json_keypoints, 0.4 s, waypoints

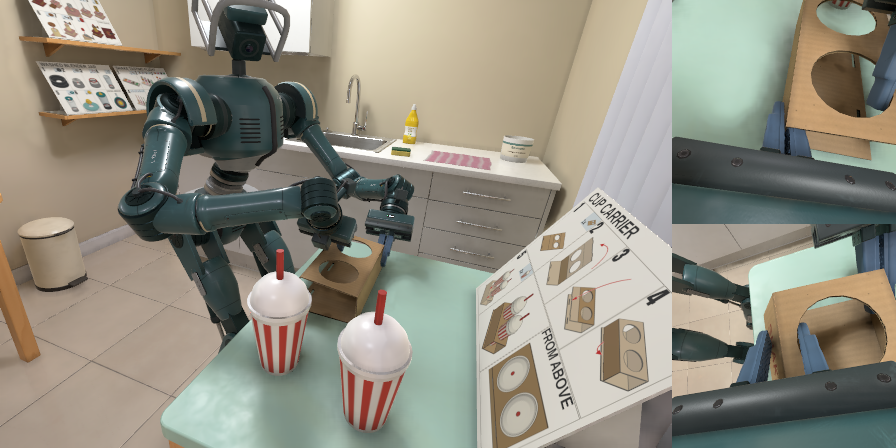R 462 -146 67, -23 65 -73, 97 23 -9, 31. L 562 -93 36, 20 -79 -58, -97 -23 -2, 2. Base. Camera 821 -746 416, -47 79 -40, 84 53 7
{"right": {"points": [489.2, -223.4, 154.3, 437.5, -151.9, 69.0, 486.6, -140.0, 64.3]}, "left": {"points": [537.5, 1.3, 106.2, 550.7, -95.7, 35.8, 572.4, -90.4, 36.2]}, "base": [0.0, 0.0, 0.000]}

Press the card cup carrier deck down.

{"right": {"points": [497.7, -220.6, 155.2, 452.5, -147.8, 69.5, 485.9, -139.6, 65.8]}, "left": {"points": [539.3, 2.0, 105.9, 554.6, -93.9, 34.7, 574.4, -88.7, 35.0]}, "base": [-0.1, -0.1, 0.000]}
